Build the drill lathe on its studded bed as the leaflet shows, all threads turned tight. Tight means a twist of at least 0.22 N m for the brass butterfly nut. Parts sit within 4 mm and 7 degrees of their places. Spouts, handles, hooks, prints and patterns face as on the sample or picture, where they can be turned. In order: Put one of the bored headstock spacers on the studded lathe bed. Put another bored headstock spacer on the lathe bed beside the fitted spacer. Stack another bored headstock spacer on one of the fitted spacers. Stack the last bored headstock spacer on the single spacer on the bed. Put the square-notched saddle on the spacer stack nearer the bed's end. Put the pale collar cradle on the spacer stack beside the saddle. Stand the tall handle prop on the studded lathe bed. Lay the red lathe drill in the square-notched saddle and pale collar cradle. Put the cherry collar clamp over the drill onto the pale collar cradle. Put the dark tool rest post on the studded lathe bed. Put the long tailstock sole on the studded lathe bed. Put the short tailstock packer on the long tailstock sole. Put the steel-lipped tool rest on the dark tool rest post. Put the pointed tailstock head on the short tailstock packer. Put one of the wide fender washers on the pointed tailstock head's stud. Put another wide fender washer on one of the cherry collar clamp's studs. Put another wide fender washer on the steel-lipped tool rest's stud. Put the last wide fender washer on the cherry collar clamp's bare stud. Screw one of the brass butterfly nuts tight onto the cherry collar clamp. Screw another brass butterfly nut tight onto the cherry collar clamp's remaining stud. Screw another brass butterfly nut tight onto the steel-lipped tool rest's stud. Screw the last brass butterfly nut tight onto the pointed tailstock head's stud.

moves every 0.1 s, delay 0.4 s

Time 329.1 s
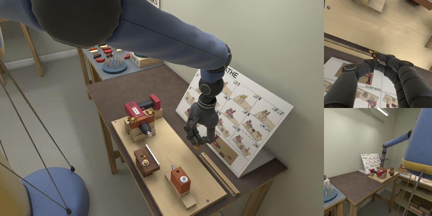C539 R534657397496600505427493568000t500492676i515508678m485506676e464517331

R482479456499498501500
R484489462
R488500472
R493506483
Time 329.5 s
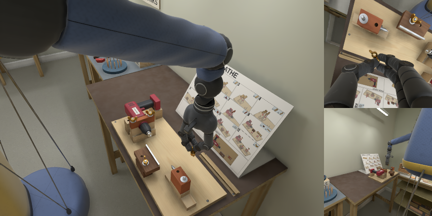C539 R527646380495600505426493566000t500492676i515508678m485506676e451514314

R496509492
R498508498
R498505500
R498502500
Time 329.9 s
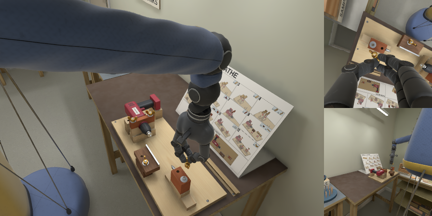C539 R522644365494600505424493565000t500492676i515508678m485506676e443515306

hold
hold
hold
hold
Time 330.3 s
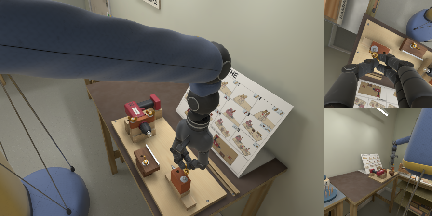C539 R522647364494600504425493565000t500492676i515508678m485506676e443516306

hold
hold
R497499499
R496501498500499501500
R496502497500499502500
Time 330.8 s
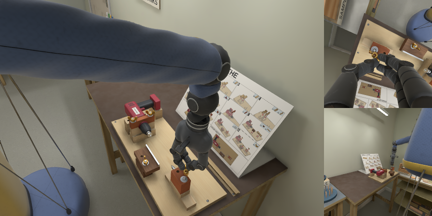C539 R522647364494600504425493565000t500492676i515508678m485506676e443516306

R496502497499500503500
R497503498
R498504499
R498505500
R498505501
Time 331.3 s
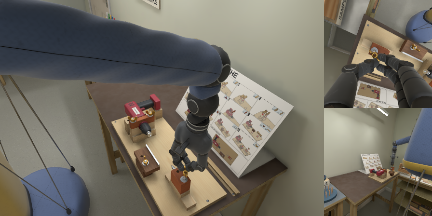C539 R521648363492600504424491565000t500492676i515508678m485506676e444516307

R498504501
R498502501
hold
hold
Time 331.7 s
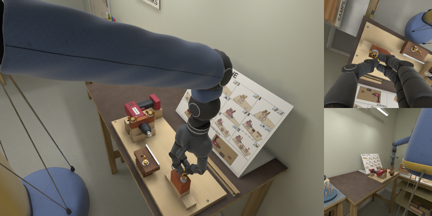C539 R520651362491600504424491565000t500492676i515508678m485506676e445516308

hold
Rt500503499i500497499m500499500
Rt500499500i500499500m500499500
R498498501501500499500t500498500i500502500m500502500
R498497501501500498500t500499500i500501500m500501500
R499496499t500499500i500502500m500502500
R500495498500500498500i500500499m500501500
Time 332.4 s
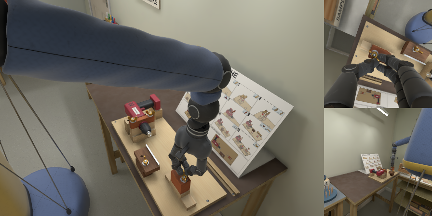C539 R520652362491600504424491565000t500492676i515508678m485506677e445516308

R500495495500499498500t500490500i500509499m500510500
R498496492t500495500i500505499m500505500
R494497489t500488500i500514499m500513501
R489497487500500499500t500488500i500512500m500513501
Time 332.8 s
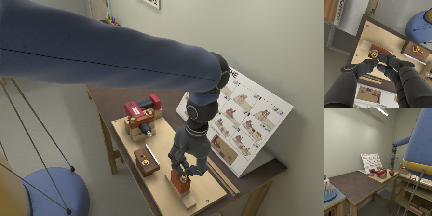C539 R521651362493600504424492565000t500490676i515511678m485508677e443516307

R482498489t500487501i500510501m500512501
R476498494m500509501
R473498506500499500500m500504501
R474498517m500501500
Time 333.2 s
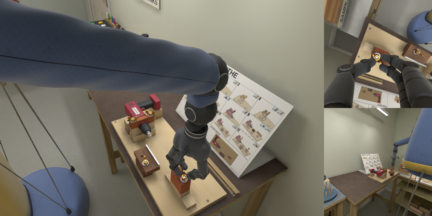C539 R518650357495600504423493564024t500476676i515524677m485522678e439517303

R487499527t500503499
R504499529
R521499522501499500500t500505499
R529499507e524496519
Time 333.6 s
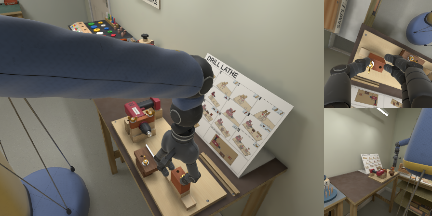C539 R510650359495600504423494563037t500467678i515527678m485527678e434517299

R525499488
R513498475500499500500t500497501
R493499470500499500500
R479498477t500496501
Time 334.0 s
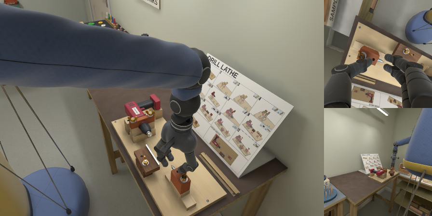C539 R517650366495600504423493563029t500475676i515527678m485527678e441516305

R470498494
R471498511
R484499525500499500500
R500499530t500503499
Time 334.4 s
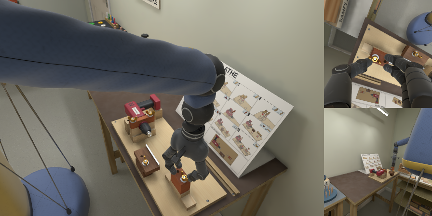C539 R516651357494600505422493562033t500471677i515527678m485527678e437516301

R517499524500499500500t500504499
R528499512
R526499492
R516499477500499500500
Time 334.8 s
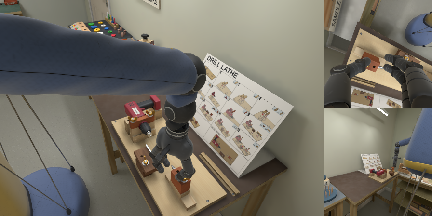C539 R509651363495600504422493562035t500470677i515527678m485527678e436516301

R498498470
R482498474t500497501
R471498489500499499500t500497501
R469498506
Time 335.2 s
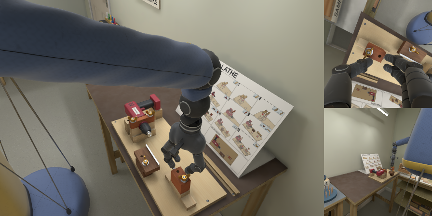C539 R519651363494600504421493561030t500474676i515527678m485527678e442516305

R480498523
R495498530
R513499527t500504499
R527499518e527498521
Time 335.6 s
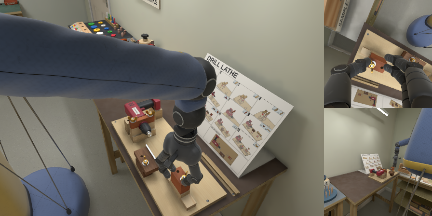C539 R510651357495600504420494560036t500469677i515527678m485527678e434516299

R528499497501499501500e519497515
R521498480e506498506
R502499470500499500500t500497501
R486498471500499499500
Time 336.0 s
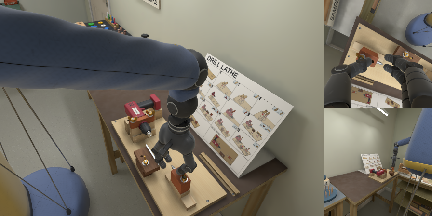C539 R515651367495600504420493560030t500474676i515527678m485527678e441516304

R473498485t500497501
R468499501
R476500519
R490500529500499500500
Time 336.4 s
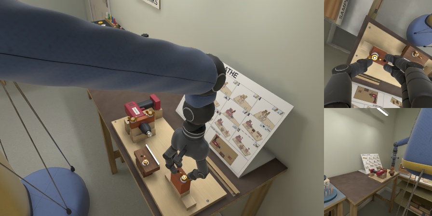C539 R517651357494600505419493559032t500472677i515527678m485527678e438516302

R509500528t500503499
R523500520t500503499
R526499506500499501500
R521500492
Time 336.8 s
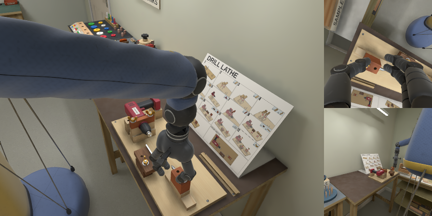C539 R508652363495600504419493558034t500470677i515527678m485527678e435517300

R511499484t500498500
R503499482500500499500t500497501
R498498485
R496498489t500497501
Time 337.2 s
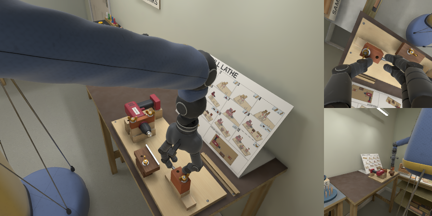C539 R518652365494600504419492558030t500474676i515527678m485527678e443516306

R495498493500503500500
R495498496500507500500t500497500
R495498498500512500500t500498500
R494498499500517500500
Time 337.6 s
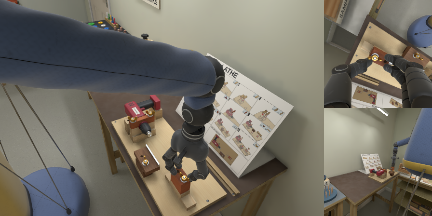C539 R519652359495600505418493557031t500473677i515527678m485527678e441517304

R494499500499520500500
R494499500499521500500t500501500
R494499501500521500500
R493499502500521500500t500503500
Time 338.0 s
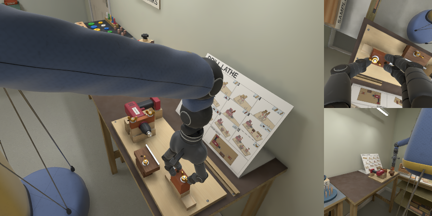C539 R518652359495600506428493569034t500470677i515527678m485527678e438517302

R492499503500521500500
R491499503500521501500t500505499
R491499503500520501500t500507499
R490500504500518501500t500508498
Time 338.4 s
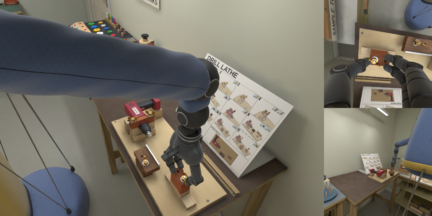C539 R517652359498600507451493587036t500468677i515527678m485527678e437517301

R490500504500514501500t500510498
R490500504500510501500t500512497
Rt500513497
Rt500515497
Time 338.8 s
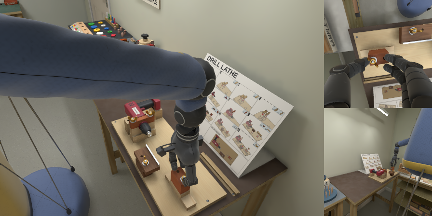C539 R517652360500600507475493596039t500466678i515527678m485527678e435517300

Rt500516496
Rt500517496
R490500503t500518495
R495500500t500519495
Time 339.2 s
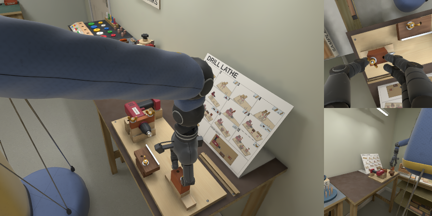C539 R517652360501600507481494598039t500466678i515527678m485527678e435517299

R500499498t500520495
R504497498501503501500t500519495
R507495500
R505492501t500512495
R502489502t500507497
R499480501t500500499
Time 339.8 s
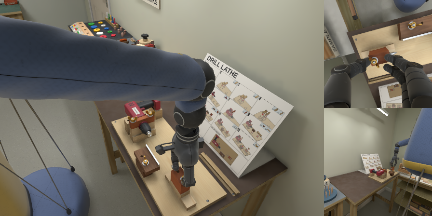C539 R518652359500600507482493598031t500473677i515527678m485527678e435517300

R499469501t500488503i500502500m500502500
R499462501t500485504
R499461501t500487504
R499461501t500490502i500503500m500504500
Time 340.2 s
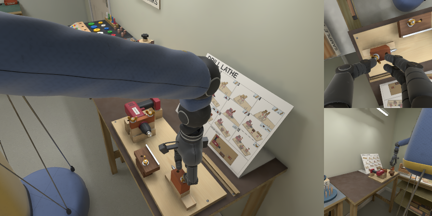C539 R520647359500600507484493598018t500486672i515527678m485527678e435517300

R499462501i500503500
R499468501t500494500i500505500m500505500
R499475501
R499484501t500496500i500504500m500504500
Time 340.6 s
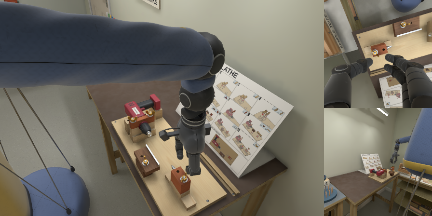C539 R520632359501600508484492598036t500471676i515529678m485529678e432515297

R499492500i500503500
R498496500
hold
hold
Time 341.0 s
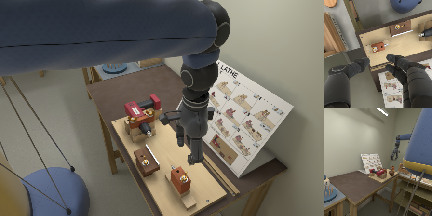C539 R521622359500600508484492598045t500465677i515533678m485533678e430514296

hold
hold
hold
hold
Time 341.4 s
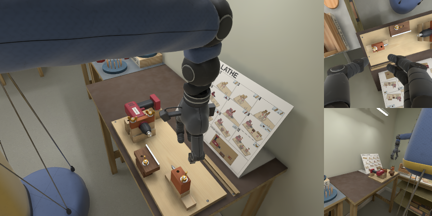C539 R520621359500600508484492598049t500464677i515535678m485535678e430514296

hold
hold
hold
hold
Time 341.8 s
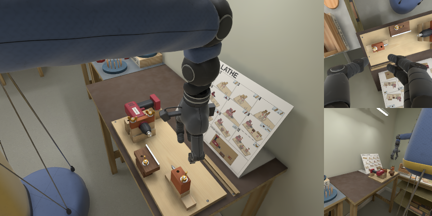C539 R520621359500600508484492598049t500464677i515535678m485535678e430514296

hold
hold
hold
hold
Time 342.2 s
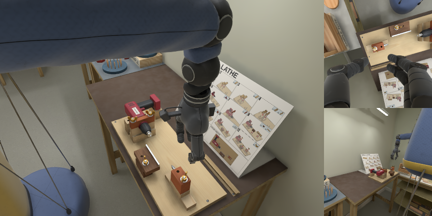C539 R520621359500600508484492598049t500464677i515535678m485535678e430514296

done
